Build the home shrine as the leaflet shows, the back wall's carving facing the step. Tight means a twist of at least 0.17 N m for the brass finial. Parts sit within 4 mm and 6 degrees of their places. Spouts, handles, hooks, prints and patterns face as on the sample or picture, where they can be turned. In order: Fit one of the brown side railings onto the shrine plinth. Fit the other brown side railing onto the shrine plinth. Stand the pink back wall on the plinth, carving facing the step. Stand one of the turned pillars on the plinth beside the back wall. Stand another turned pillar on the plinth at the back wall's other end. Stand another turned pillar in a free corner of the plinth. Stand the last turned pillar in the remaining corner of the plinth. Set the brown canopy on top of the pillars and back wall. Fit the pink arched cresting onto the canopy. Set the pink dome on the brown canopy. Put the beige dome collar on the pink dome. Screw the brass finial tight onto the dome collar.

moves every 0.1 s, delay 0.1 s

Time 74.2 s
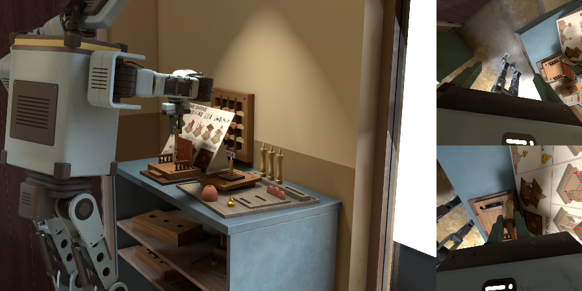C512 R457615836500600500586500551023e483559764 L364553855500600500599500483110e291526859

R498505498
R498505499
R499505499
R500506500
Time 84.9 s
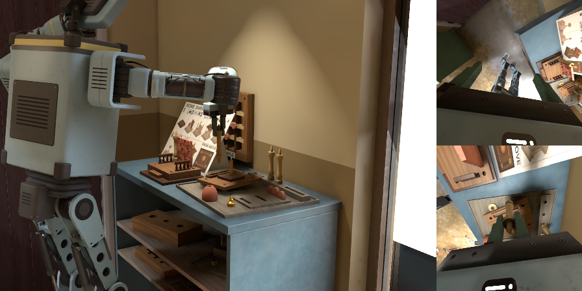C512 R499608792501600500585499552023e506555714 L364553855500600500599500483110e291526858

R457498520e495502527
R463500519500500501500
R471510515
R478520512
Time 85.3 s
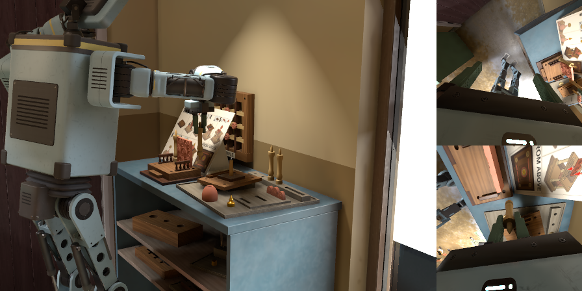C512 R481608801500600500585500552023e504556725 L364553855500600500599500483110e291526858

R487519508
R494513504
R498507501
hold
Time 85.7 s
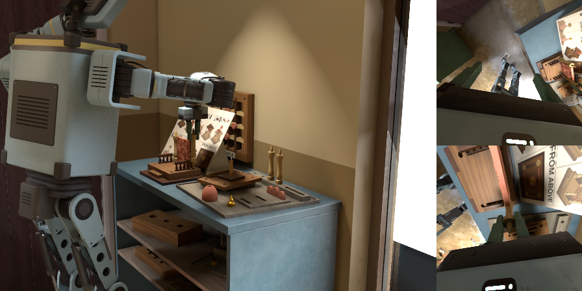C512 R476615804500600500585500552023e502560731 L364553855500600500599500483110e291526858

hold
hold
R500500500
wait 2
R500501501
R500502503
R500504503
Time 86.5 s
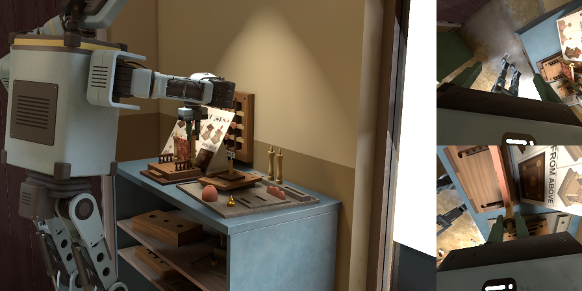C512 R476615804500600500585500552023e502560731 L364553855500600500599500483110e291526858

R500505502500500499500
R500505501
R500505500
R500506500
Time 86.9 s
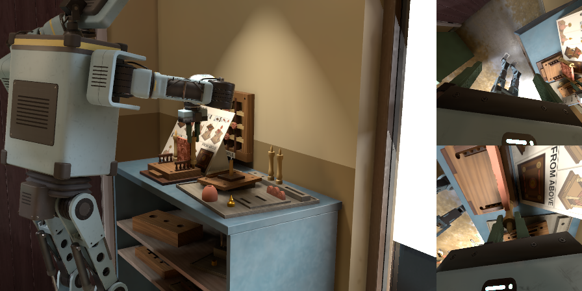C512 R476617805501600500585500552023e501561732 L364553855500600500599500483110e291526858

R500506500
R500508500
R500510499
R500512499
